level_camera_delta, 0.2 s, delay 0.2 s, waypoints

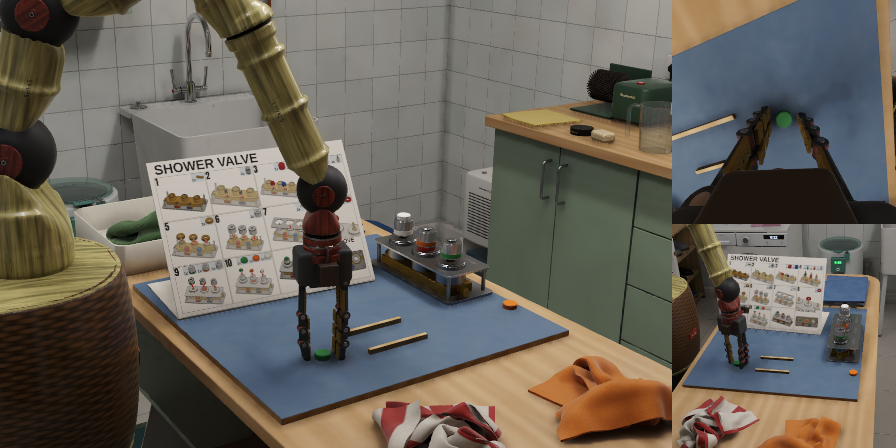R -19 721 1471, 0 100 0, -96 0 -26, 43. Base. Camera 755, 0 32 95, 100 -1 0

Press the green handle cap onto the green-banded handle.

R500500500500499500473 B500500500
